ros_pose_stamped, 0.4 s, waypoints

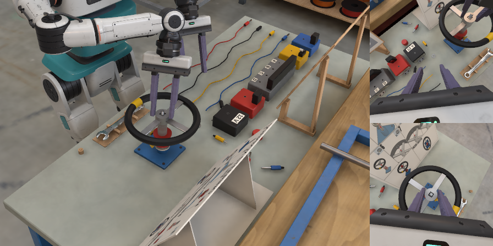R 555 -171 168, 23 -35 -91, -83 -55 0, 41. L 473 51 160, 38 -19 -91, -44 -90 0, 56. Base. Camera 1226 -820 997, -49 54 -68, 72 69 3
right_pose: {position: {x: 0.5546, y: -0.1706, z: 0.1678}, orientation: {x: 0.861, y: -0.461, z: 0.190, w: 0.103}}
right_gripper: {position: 0.0413}
left_pose: {position: {x: 0.4732, y: 0.0509, z: 0.1601}, orientation: {x: 0.951, y: -0.220, z: 0.211, w: 0.049}}
left_gripper: {position: 0.0563}
base: {forward: 0.0000, left: 0.0000, turn_left: 0.000}

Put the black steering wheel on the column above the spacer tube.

right_pose: {position: {x: 0.5546, y: -0.1706, z: 0.1668}, orientation: {x: 0.861, y: -0.461, z: 0.189, w: 0.103}}
right_gripper: {position: 0.0583}
left_pose: {position: {x: 0.4730, y: 0.0511, z: 0.1598}, orientation: {x: 0.951, y: -0.220, z: 0.211, w: 0.049}}
